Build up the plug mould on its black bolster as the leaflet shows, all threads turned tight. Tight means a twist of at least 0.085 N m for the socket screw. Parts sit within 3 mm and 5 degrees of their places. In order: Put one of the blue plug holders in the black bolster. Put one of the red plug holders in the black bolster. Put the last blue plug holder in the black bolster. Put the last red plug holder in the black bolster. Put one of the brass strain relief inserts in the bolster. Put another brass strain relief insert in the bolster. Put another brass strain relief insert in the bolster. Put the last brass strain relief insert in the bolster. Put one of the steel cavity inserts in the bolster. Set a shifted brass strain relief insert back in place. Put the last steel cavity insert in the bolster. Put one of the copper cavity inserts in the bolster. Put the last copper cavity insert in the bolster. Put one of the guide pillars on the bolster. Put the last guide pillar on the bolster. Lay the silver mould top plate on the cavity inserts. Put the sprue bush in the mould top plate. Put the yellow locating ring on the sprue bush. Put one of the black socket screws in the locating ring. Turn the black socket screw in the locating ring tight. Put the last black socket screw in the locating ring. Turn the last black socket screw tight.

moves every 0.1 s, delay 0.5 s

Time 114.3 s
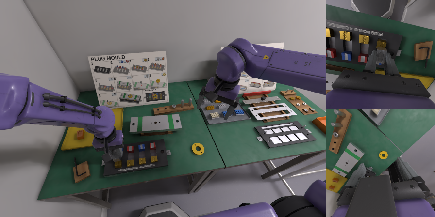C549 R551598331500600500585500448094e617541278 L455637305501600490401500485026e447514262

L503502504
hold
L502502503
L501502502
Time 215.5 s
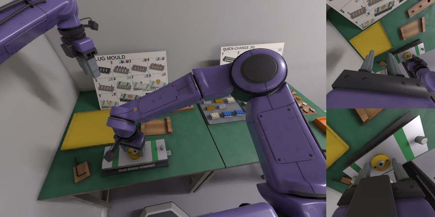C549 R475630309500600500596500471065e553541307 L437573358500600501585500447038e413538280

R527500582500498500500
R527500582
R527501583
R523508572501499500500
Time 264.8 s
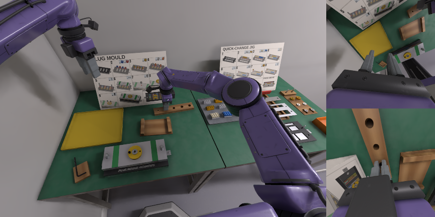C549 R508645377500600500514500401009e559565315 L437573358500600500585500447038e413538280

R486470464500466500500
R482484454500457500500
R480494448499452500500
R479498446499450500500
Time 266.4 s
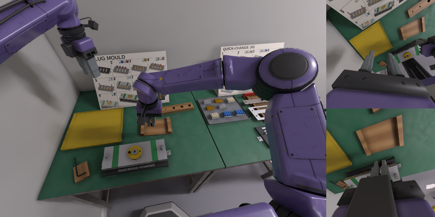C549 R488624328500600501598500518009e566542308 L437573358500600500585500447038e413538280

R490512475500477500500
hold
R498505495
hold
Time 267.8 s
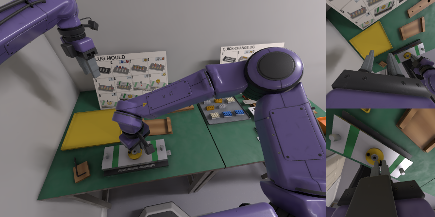C549 R480628307500600500565500576009e558542308 L437573358500600501585500447038e413538280

R500507500
R500505500
R500504500
hold
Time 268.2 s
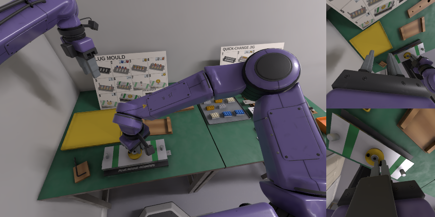C549 R480630307500600500564500577009e558543308 L437573358500600501585500447038e413538280

hold
hold
R500500500500522500500
R500500500500545500500
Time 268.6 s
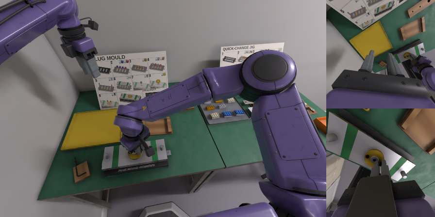C549 R480632307500600500564500577009e557544309 L437573358500600501585500447038e413538280

R500500500500564500500e499497498
R500500500500570500500
R500500500500571500500
R500500500500572500500
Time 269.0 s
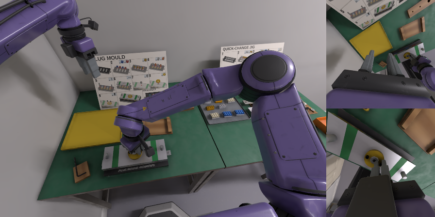C549 R480632307500600500567500574009e557544309 L437573358500600500585500447038e413538280

R501500500500572500500e499496498
R501500500500572500500
R501500500500572500500
R501500500500572500500
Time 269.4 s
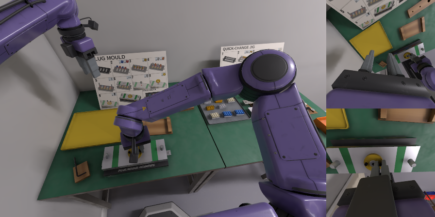C549 R480632307500600500599500511009e557543308 L437573358500600500585500447038e413538280

R501500500500572500500
R501500500500572500500e499496498
R501500500500572500500
R501500500500572500500
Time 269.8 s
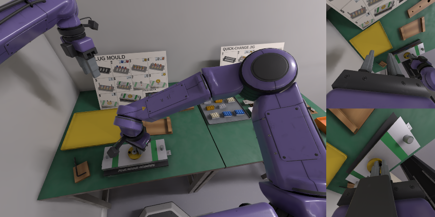C549 R480632307500600500578500437009e556542308 L437573358500600501585500447038e413538280

R501500500500573500500
R501500500500573500500e497495496
R501500500500573500500
R501500500500572500500
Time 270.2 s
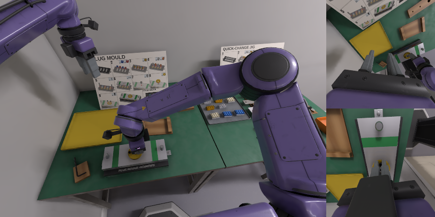C549 R480632307500600500509500400009e556542307 L437573358500600501585500447038e413538280

R501500499500572500500
R501500499500572500500
R501500499500572499500e495493496
R501500499499572499500
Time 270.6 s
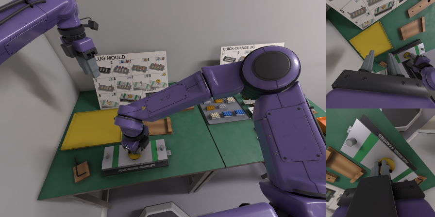C549 R480632307500600500434500425009e556540307 L437573358500600500585500447038e413538280

R501500499499572500500
R500500500500572500500e495493494
R500500500500572500500
R501500500500572500500
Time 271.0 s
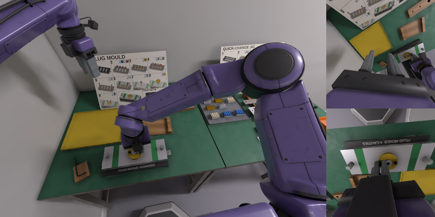C549 R480632307499600500400499494009e555539306 L437573358500600500585500447038e413538280

R501500500500572500500
R501500500499569500500e494491493
R501500500499550500500
R500500500500529500500
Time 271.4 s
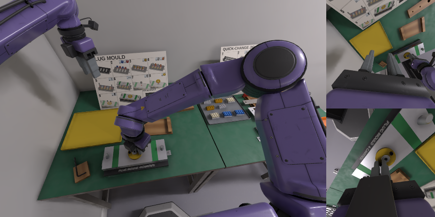C549 R480632307500600500426500567009e554537304 L437573358500600500585500447038e413538280

hold
hold
hold
hold
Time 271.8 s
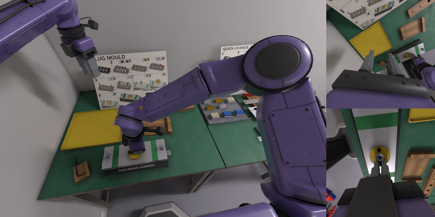C549 R480632307499600500492500600009e552534302 L437573358500600501585500447038e413538280

R500499500500500500510
R500498500500496500507
R500498500500477500500
R500499500500455500500
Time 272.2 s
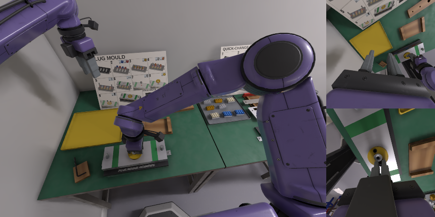C549 R480632307500600500502500600009e551534301 L437573358500600500585500447038e413538280

R501500499500436500500
R501500499500428500500
R500500500500426500500
R500500500500426500500
R500500500500425500500e502506504
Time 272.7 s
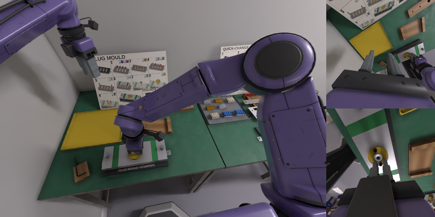C549 R480632307500600500491500600016e552534302 L437573358500600501585500447038e413538280

R500500500501425500500
R500500500501425500500
R500500500500425500500
R500500500500425500500
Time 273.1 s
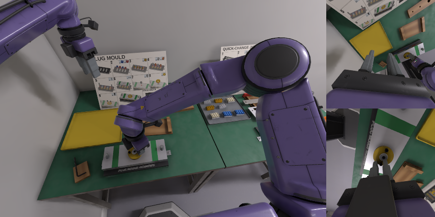C549 R480632307500600500424500565016e554538305 L437573358500600501585500447038e413538280

R500500500500425500500
R500500500500425500500
R500500500500425500500e501502501
R500499500500425500500
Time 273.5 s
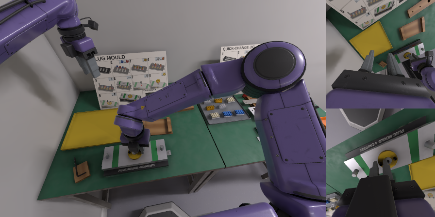C549 R480632307500600500401500487016e555539306 L437573358500600501585500447038e413538280

R500499500500425500500
R500500500500425500500
R500500500500426500500
R500500500500426500500
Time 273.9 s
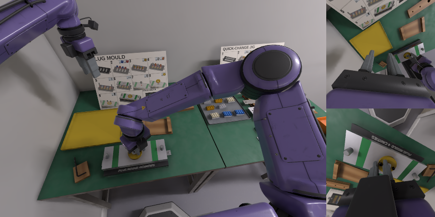C549 R480632307500600500451500413016e556541307 L437573358500600501585500447038e413538280

R500500500500426500500
R500500500500425500500e501501501
R500500500500425500500
R500500500500425500500
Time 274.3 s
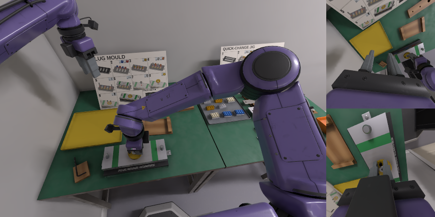C549 R480631307500600500522500402016e556542308 L437573358500600501585500447038e413538280

R500500499500425500500
R500500499500425500500
R500500500500425500500
R500500500500425500500
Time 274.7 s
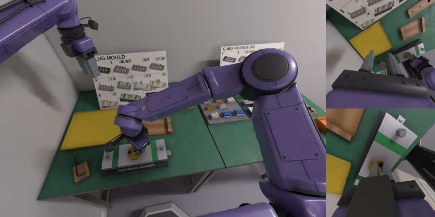C549 R480632307500600500586500449016e557543308 L437573358500600501585500447038e413538280

R500500500500429500500e500499500
R500500500500448500500
hold
R500500500500489500500
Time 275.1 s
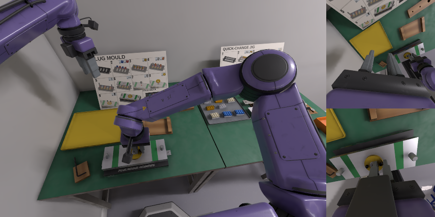C549 R480632307500600500596500529016e557544309 L437573358500600501585500447038e413538280

hold
hold
hold
R500500500500500500484
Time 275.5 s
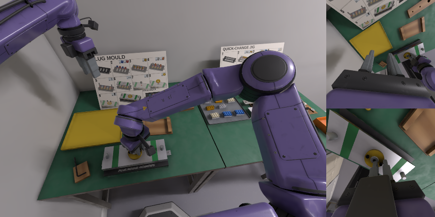C549 R480632307500600500552500585016e557544309 L437573358500600501585500447038e413538280

hold
hold
hold
hold
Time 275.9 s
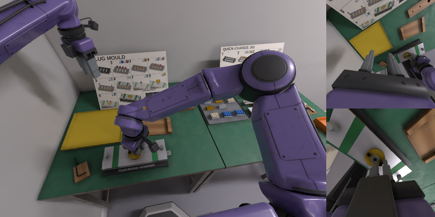C549 R480632307500600500548500588016e557544309 L437574358500600500585500447038e413538280

hold
R501500500500513500500
R501500500500534500500
R501500500500556500500
R501500500500569499500
R501500500500573500500
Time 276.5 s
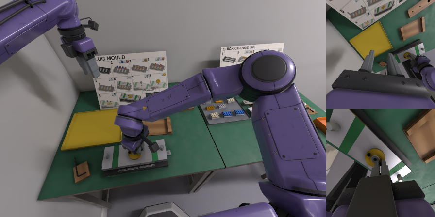C549 R480632307500600500548500588008e557544309 L437574358500600501585500447038e413538280

R500500500500574500500e498497498
R500500500500575500500
R501500500500575500500
R501500500500575500500
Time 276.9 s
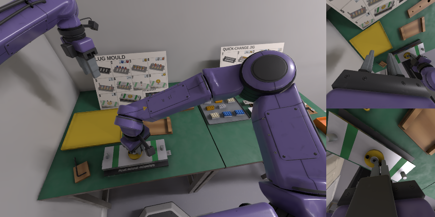C549 R480632307500600500577500564008e558544309 L437574358500600501585500447038e413538280

R501500500500575500500e499496498
R501500500500575500500
R501500499500575500500
R501500499500575500500
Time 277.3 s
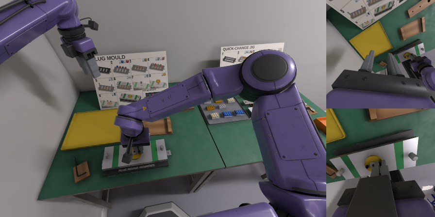C549 R480632307500600500599500487008e557543308 L437573358500600500585500447038e413538280

R501500499500575500500
R501500499500575500500e498495497
R501500499500575500500
R501500499500575500500
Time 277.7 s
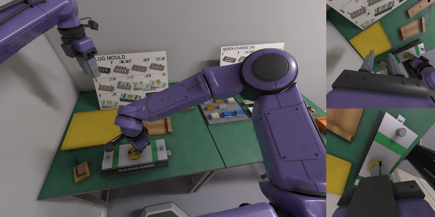C549 R480632307500600500558500418008e557542308 L437573358500600501585500447038e413538280

R501500499500575500500
R501500499500574500500e497495496
R501500499499574500500
R501500499499575500500
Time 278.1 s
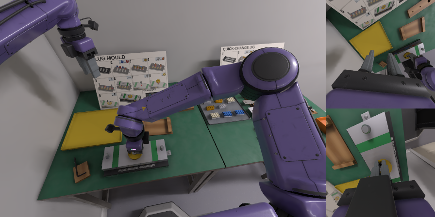C549 R480632307500600500479500402008e556541307 L437574358500600500585500447038e413538280

R501500499499575500500
R501500499500575500500e495492495
R501500499500575499500
R501500499500575499500
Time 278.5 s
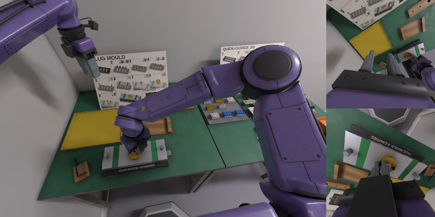C549 R480632307500600501414500450008e556540306 L437573358500600500585500447038e413538280

R501500499499575500500
R501500499500575500500
R501500499500574500500e494491493
R501500499500562500500
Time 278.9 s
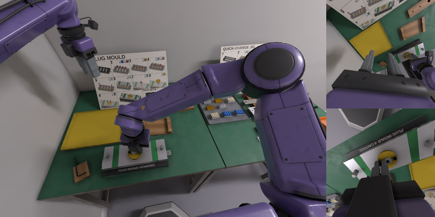C549 R480632307499600500405499530008e555538305 L437573358500600500585500447038e413538280

R501500499499540500500
hold
hold
hold
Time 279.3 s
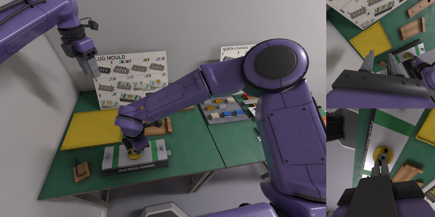C549 R480632307500600500457499591008e553536303 L437574358500600500585500447038e413538280

R501500499500500499500
hold
hold
R500499499500500500510
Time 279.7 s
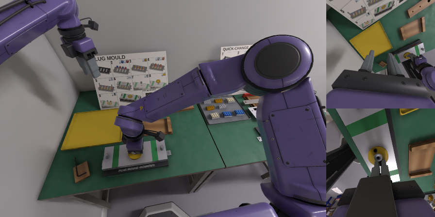C549 R480632307500600500501500600008e553535302 L437574358500600500585500447038e413538280

R500498499500496500508
R500498499500477500500
R500499500500454500500
R500500500500436500500
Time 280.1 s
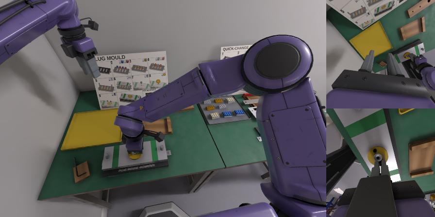C549 R480632307500600500502500600008e552535302 L437574358500600500585500447038e413538280

R500500501500428500500
R501500501500426500500e504506504
R500500500500425500500
R500500500500425500500
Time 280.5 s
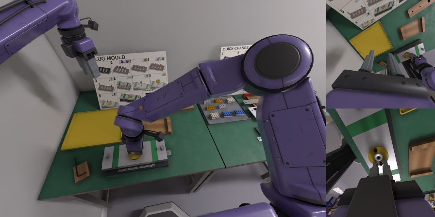C549 R480632307500600500491500600016e553535303 L437574358500600501585500447038e413538280

R500500500500425500500
R500500500500425500500
R500500500500425500500
R500500500500425500500
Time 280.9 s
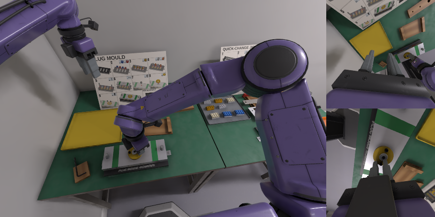C549 R480632307500600500424500565016e554538305 L437574358500600500585500447038e413538280

R500500500500425500500e501503502
R500500500500425500500
R500500500500425501500
R500500500500425501500
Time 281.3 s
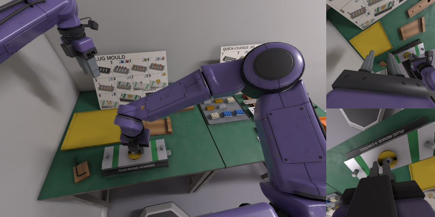C549 R480632307500600500401500487016e555540306 L437573358500600501585500447038e413538280

R500500500500425500500
R500500500500425500500
R500500499500426500500e500501501
R500500500500426500500
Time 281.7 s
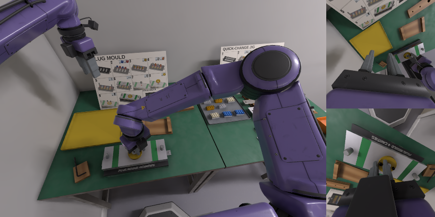C549 R480632307500600500442500418016e556541307 L437573358500600501585500447038e413538280

R500500500500425500500
R501500500500425500500
R501500500500425500500
R500500500500425500500
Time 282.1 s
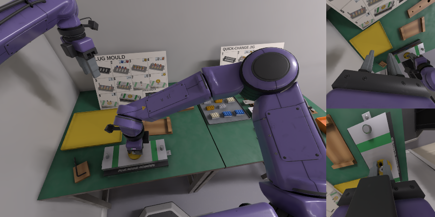C549 R480632307500600500521500402016e556543308 L437573358500600501585500447038e413538280

R500500500500425500500
R499500500500425500500e500501500
R500500500500425500500
R500500499500425500500
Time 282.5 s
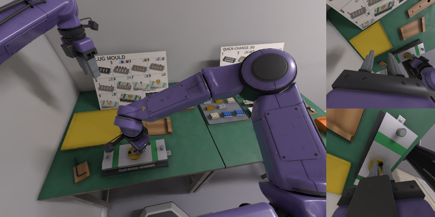C549 R480632307500600500586500450016e557543308 L437574358500600501585500447038e413538280

R500500499500429500500
R500500499500448500500
hold
hold
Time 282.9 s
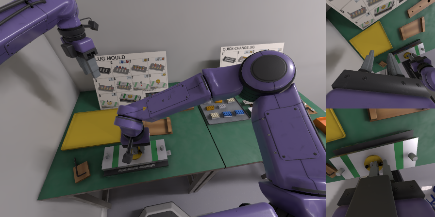C549 R480632307500600500596500530016e557544309 L437574358500600500585500447038e413538280

hold
hold
hold
R500500500500500500484
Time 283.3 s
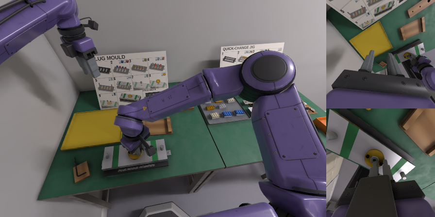C549 R480632307500600500552500585016e557545309 L437573358500600501585500447038e413538280

hold
R500500500
hold
hold
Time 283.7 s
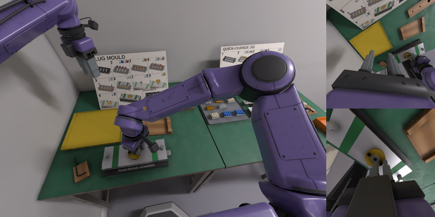C549 R480632307500600500548500588015e557545309 L437573358500600501585500447038e413538280

hold
R500500500500512500500
R500500500500534500500
R500500500500556500500e498497498
R500500500500569500500
R500500500500573500500
R500500500500574500500
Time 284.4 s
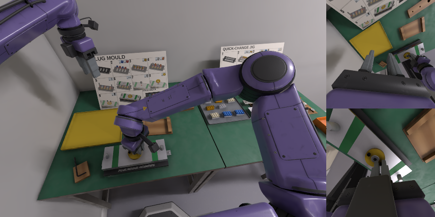C549 R480632307500600500548500588009e557545309 L437573358500600501585500447038e413538280

R500500500500575500500
R501500500500575500500e498496498
R501500500500575500500
R501500500500575500500
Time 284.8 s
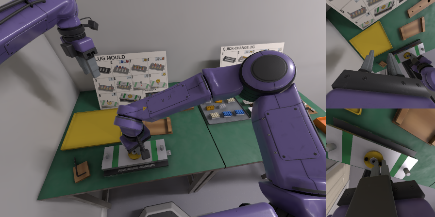C549 R480632307500600500593500538009e557544309 L437573358500600501585500447038e413538280

R501500500500575500500
R501500500500575500500
R501500500500575500500
R501500500500575500500e498496497
